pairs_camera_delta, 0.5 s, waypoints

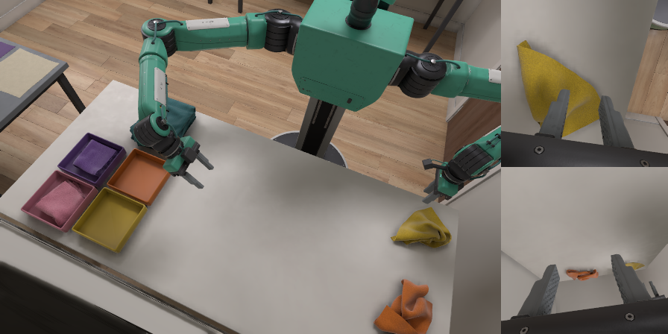R -141 26 908, 58 60 56, 37 -80 48, 60. L 607 97 1023, -13 56 81, 42 -71 56, 34. Base. Camera 1049, 4 -50 -86

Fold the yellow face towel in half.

R: position x=+42 y=-34 z=-25 rotation rx=-5.9 ry=+13.4 rz=-7.5 grip=-14 | L: position x=+62 y=+21 z=+43 rotation rx=-0.5 ry=+0.4 rz=-3.1 | base forward=+0 left=+0 turn_left=+0.0
